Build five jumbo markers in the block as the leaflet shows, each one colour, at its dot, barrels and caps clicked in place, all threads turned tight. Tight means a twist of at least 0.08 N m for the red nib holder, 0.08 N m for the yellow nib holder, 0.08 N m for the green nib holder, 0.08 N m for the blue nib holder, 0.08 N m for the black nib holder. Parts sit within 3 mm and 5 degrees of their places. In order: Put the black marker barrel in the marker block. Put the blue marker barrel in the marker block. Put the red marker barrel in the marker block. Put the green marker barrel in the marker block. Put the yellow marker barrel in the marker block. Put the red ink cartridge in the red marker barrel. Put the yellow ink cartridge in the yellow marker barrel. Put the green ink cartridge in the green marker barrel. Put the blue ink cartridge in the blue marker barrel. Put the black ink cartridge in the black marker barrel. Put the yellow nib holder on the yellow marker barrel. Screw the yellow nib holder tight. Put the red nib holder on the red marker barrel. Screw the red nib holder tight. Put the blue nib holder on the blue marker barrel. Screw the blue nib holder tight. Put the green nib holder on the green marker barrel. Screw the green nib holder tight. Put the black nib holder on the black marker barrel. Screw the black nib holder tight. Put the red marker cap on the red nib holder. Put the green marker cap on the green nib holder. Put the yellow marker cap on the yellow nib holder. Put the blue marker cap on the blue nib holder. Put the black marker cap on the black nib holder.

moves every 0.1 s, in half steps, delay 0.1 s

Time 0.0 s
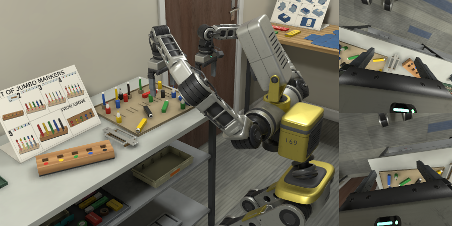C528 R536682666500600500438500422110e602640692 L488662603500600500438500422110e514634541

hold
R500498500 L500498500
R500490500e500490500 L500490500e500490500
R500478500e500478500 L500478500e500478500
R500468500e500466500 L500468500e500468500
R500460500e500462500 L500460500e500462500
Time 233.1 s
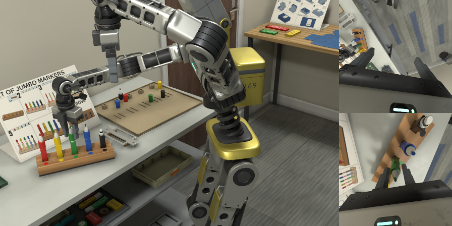C528 R397704592500600501587500451039e454650635 L456607514500600500512500401110e518578488

hold
R500500500500492500500
R498500500500454500500
R498500500500414500500
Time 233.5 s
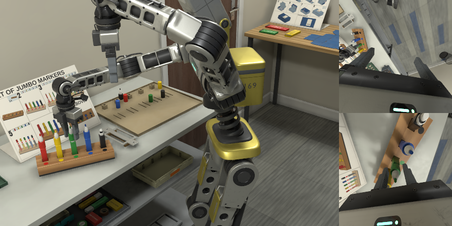C528 R397704592500600501588500452039e454650635 L456607514500600500512500401110e518578488

R500500500500394500500
R500500500500388500500
R500500500500388502500
R500500500500388500500
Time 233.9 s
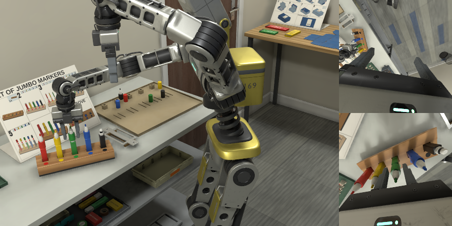C528 R397704592500600501596500528039e454649635 L456607514500600500512500401110e518578488

R500500500500388500500
R500498500500388500500
R500500500500390500500
R500500500500390500500
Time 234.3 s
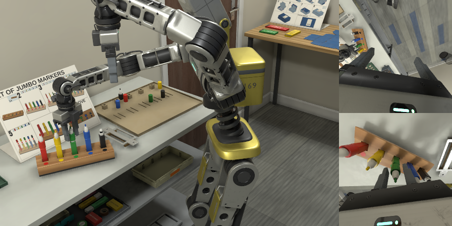C528 R397704592499600500545500589039e453648637 L456607514500600500512500401110e518578488

R500500500500388500500
R500500500500388500500
R500500500500388500500
R498500500500388500500
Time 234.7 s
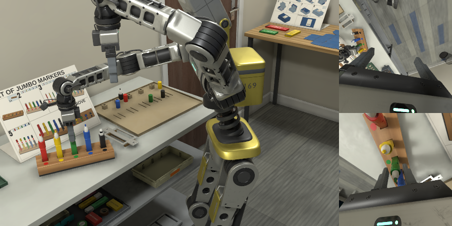C528 R397704592499600500465500594039e453647637 L456607514500600500512500401110e518578488

R500500500500390500500
R500500498500390500500
R500500500498388500500
R500500500498388500500
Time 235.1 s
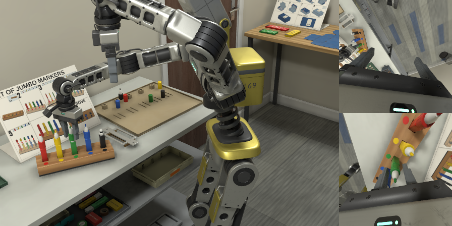C528 R397704592499600499408500539039e453646637 L456607514500600500512500401110e518578488

R500500502500388502500
R500500500500388502500
R500500500500388500500
R500500500500390500500
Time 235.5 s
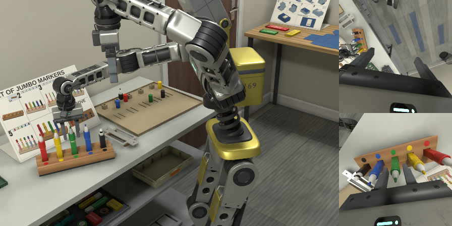C528 R397704592500600499409499458039e453645638 L456607514500600500512500401110e518578488

R500500500500390500500
R500500500500388500500
R500500500502388501500
R500500500500388502500
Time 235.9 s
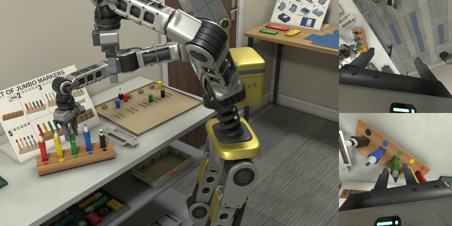C528 R397704592500600499469499405039e453644637 L456607514500600500512500401110e518578488

R500500500500388500500
R500500500500396500500
R502500500502434500500
hold
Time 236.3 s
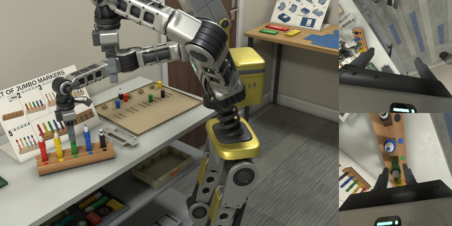C528 R397704592500600499543499410039e453644637 L456607514500600500512500401110e518578488

R500500500500496500500
R498500500500500500480
R500500500
hold
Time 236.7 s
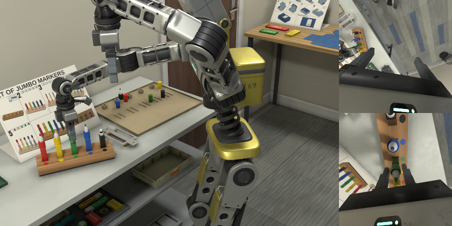C528 R397704592501600500547500412024e453644637 L456607514500600500512500401110e518578488

hold
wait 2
R500500500500546500500
R500500500500592500500e502510500
R500500500500610500500
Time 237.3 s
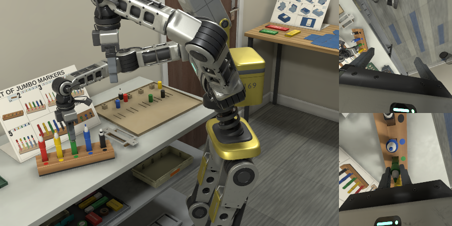C528 R397704592500600500536500407024e453644637 L456607514500600500512500401110e518578488

R500500498498610500500
R500500498500612500500
R500500500500612500500
R500500500500612500500
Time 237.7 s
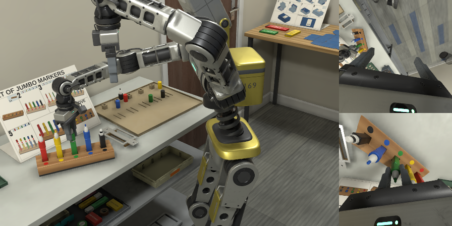C528 R397704592501600500456500410024e453645636 L456607514500600500512500401110e518578488

R500500500498612500500
R500500500500612500500
R500500498500610500500
R500500498500610500500
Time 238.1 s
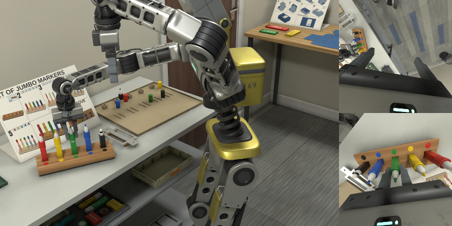C528 R397704592501600500404500471024e453646637 L456607514500600500512500401110e518578488

R500500500500612500500
R500500500500612500500
R500500500500612500500
R500500500500612500500
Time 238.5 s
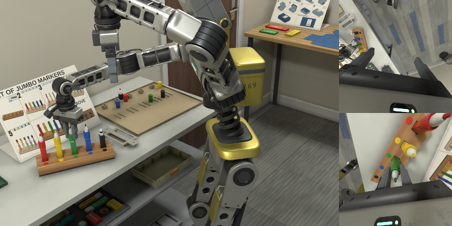C528 R397704592500600500413501550024e453646637 L456607514500600500512500401110e518578488

R500500500500612500500
R500500500500612500500
R500500500500612500500
R500500500500612500500e501510498
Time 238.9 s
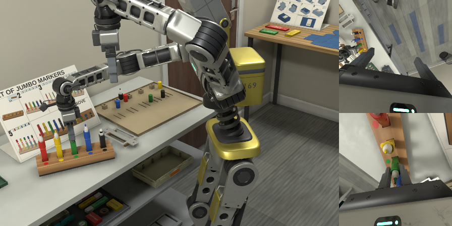C528 R397704592500600500478500598024e453647637 L456607514500600500512500401110e518578488

R500500500500610500500
R500500500500610500500
R500500500500612500500
R500502500500612500500
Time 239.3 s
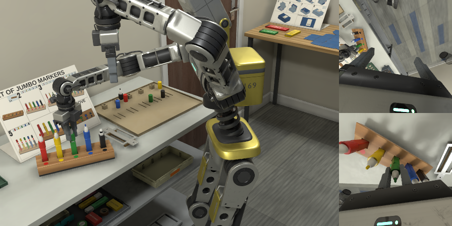C528 R397704592500600500556500583024e454649637 L456607514500600500512500401110e518578488

R500502500500612500500
R500502500500612498500
R500502500500612498500
R500502500500612500500
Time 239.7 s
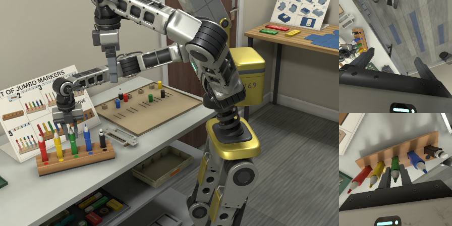C528 R397705592500600500599500515024e454649636 L456607514500600500512500401110e518578488

R500502500500604500515
R500500500500566500500
hold
hold
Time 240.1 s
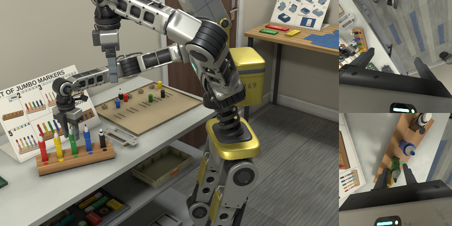C528 R397705592500600500586500448039e454650636 L456607514500600500512500401110e518578488

R500500500500492500500
R500500500500454500500
R500500500500414500500
R500500500500392500500
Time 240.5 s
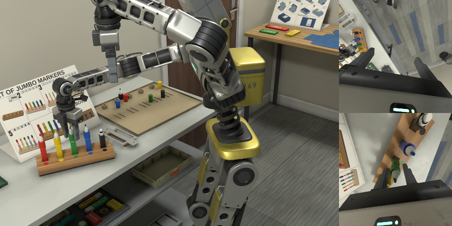C528 R397705592500600500591500459039e454650636 L456607514500600500512500401110e518578488

R500500500500388500500
R498500500500388500500
R500500500500390500500
R500500500500390500500
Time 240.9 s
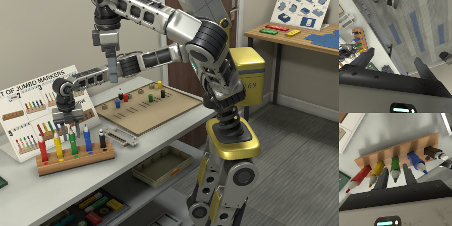C528 R397705592500600500593500538039e454649636 L456607514500600500512500401110e518578488

R500500500500388500500
R500500500500388500500
R500500500500388500500
R500500500498388500500e499502502
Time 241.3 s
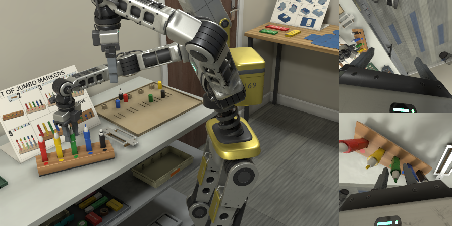C528 R397705592500600500536500593039e453648636 L456607514500600500512500401110e518578488

R500500500498388500500
R500500500500390500500
R500500500500390500500
R500500498500388500500
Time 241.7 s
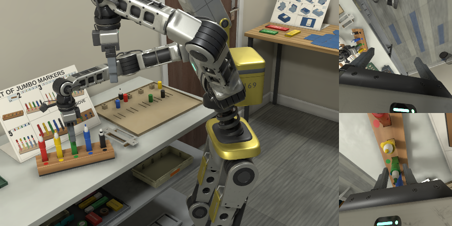C528 R397705592500600500456500590039e453647637 L456607514500600500512500401110e518578488

R500500498500388500500
R500498500500388500500
R500498500498388500500
R500500500498388500500
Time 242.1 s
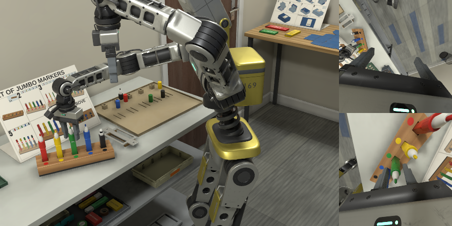C528 R397705592500600500404500529039e453646637 L456607514500600500512500401110e518578488

R500502500500390500500
R500500500500390500500
R500500500500388500500
R500500502500388500500
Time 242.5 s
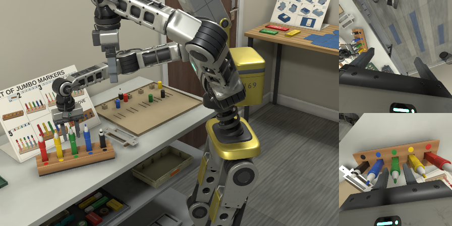C528 R397705592501600499414500450039e453645637 L456607514500600500512500401110e518578488

R500500500500388500500
R500500500498388500500
R500500500498388500500
R500500500500390500500
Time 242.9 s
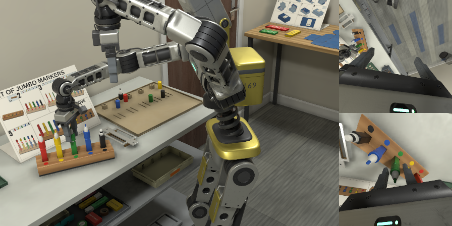C528 R397705592501600499479500402039e453645637 L456607514500600500512500401110e518578488

R500500500500396500500
R500500500500434500500
hold
R500500500500496500500
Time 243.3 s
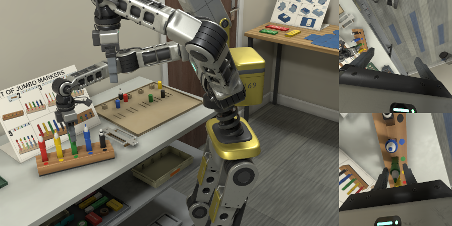C528 R397705592501600500546499411039e453644637 L456607514500600500512500401110e518578488

R500500500500500500479
hold
hold
hold
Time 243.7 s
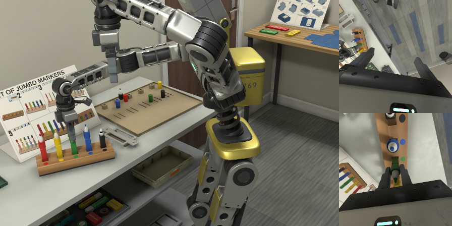C528 R397705592501600500547499412024e453644637 L456607514500600500512500401110e518578488

hold
hold
R500500500500546500500
R500500500500592500500
R500500500500610500500
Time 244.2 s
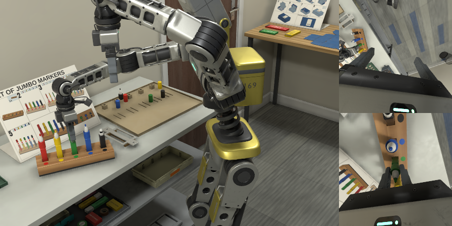C528 R397705592501600500536499407024e453644637 L456607514500600500512500401110e518578488

R500500500500610500500e500510500
R500500500500610500500
R500500500500612500500
R500500500500612500500
